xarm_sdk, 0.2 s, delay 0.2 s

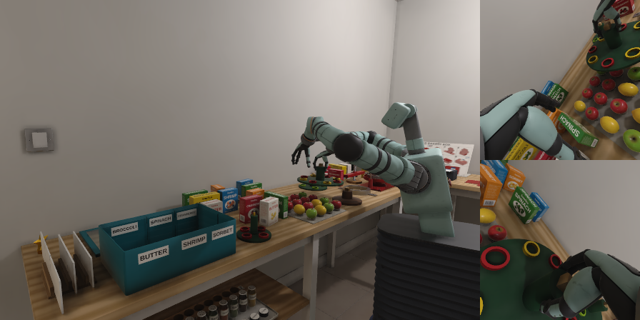R 547 -141 196, 0 -1 -100, 99 -13 0, 42, tips 12 11 105, 18 65 105, 3 65 105. L 522 202 272, 0 0 -100, -86 51 0, 81, tips 13 10 103, 18 -89 104, 3 -90 105. Base. Camera 37 1422 479, 56 -82 -15, -83 -56 1
right.set_servo_cartesian([547.1, -141.1, 195.7, 180.0, 0.3, 82.8])
right.set_gripper_position(439)
right.move_thumb(12.3, 10.6, 104.6)
right.move_index(17.9, 64.9, 105.4)
right.move_middle(3.1, 64.9, 105.3)
left.set_servo_cartesian([522.3, 202.1, 272.4, -179.9, -0.1, -120.4])
left.set_gripper_position(850)
left.move_thumb(12.7, 10.3, 103.3)
left.move_index(17.8, -89.0, 104.3)
left.move_middle(3.4, -89.5, 105.3)
base.move(0.0, 0.0, 0.0)

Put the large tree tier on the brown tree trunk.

right.set_servo_cartesian([546.0, -143.3, 197.1, 179.9, 0.3, 82.8])
right.set_gripper_position(284)
right.move_thumb(13.0, 26.7, 102.6)
right.move_index(16.9, 54.7, 104.1)
right.move_middle(3.4, 59.5, 104.0)
left.set_servo_cartesian([521.1, 199.6, 273.4, -179.9, 0.0, -120.4])
base.move(-39.4, -103.7, 0.0)
